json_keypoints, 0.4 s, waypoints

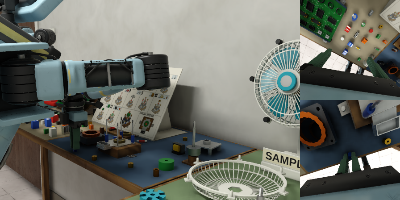R 317 -51 23, 0 0 -100, -12 -99 0, 11. L 402 333 171, 0 0 -100, 35 -94 0, 110. Base. Camera -241 -1059 371, 65 74 -17, 75 -66 1
{"right": {"points": [316.5, -51.2, 143.5, 319.0, -35.9, 23.5, 315.1, -66.7, 23.5]}, "left": {"points": [402.1, 332.4, 290.9, 424.6, 272.0, 170.6, 379.6, 394.0, 171.2]}, "base": [0.0, 0.0, 0.000]}

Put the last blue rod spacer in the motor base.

{"right": {"points": [323.8, -62.3, 210.3, 325.5, -52.5, 90.3, 323.0, -72.3, 90.3]}}
